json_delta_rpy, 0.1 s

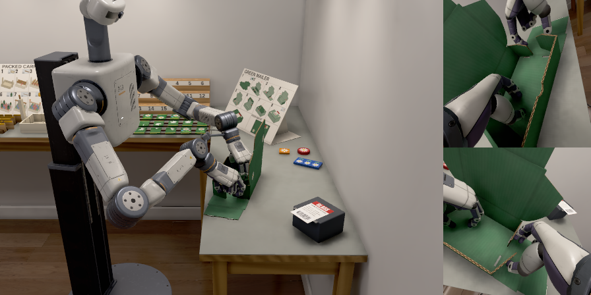R 482 -1 842, -1 29 -96, 100 5 0, 51, tips 15 14 124, 24 80 125, 6 80 126, -10 40 66, -21 39 60. L 491 163 817, 1 7 -100, -71 70 4, 27, tips 15 -25 125, 23 -65 124, 6 -68 125, -10 -40 66, -22 -39 60. Base. Camera 736 -1294 1594, -19 89 -40, 98 21 0

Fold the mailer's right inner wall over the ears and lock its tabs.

{"right": {"position": {"x": 0.5, "y": 8.9, "z": -1.7}, "rotation": {"roll": 0.0, "pitch": 0.0, "yaw": -1.4}}, "left": {"grip": 0.34}}
